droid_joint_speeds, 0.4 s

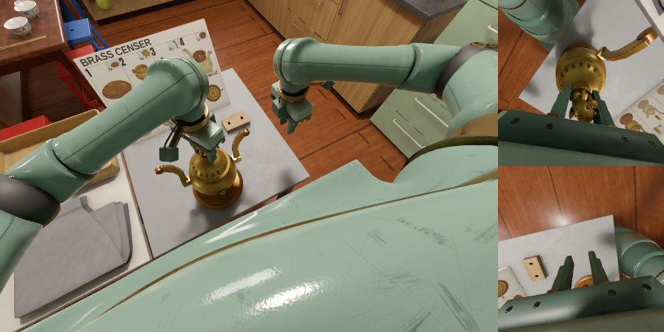R joints 53 60 -67 121 102 -114 4, 365 -290 188, 0 -9 -100, -100 -2 0, 28. L joints 64 4 -75 98 110 -133 -106, 364 -44 223, 0 0 -100, 87 49 0, 35. Torso joints 420. Base. Camera 96 -28 655, 39 -20 -90, -45 -89 0

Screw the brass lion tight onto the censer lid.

[-0.01, 0.00, 0.00, 0.00, -0.01, 0.01, -0.01, 0.75, -0.25, -0.09, 0.26, -0.02, 0.03, -0.43, -2.11, 0.77, 0.002, 0.000, 0.000, 0.000]
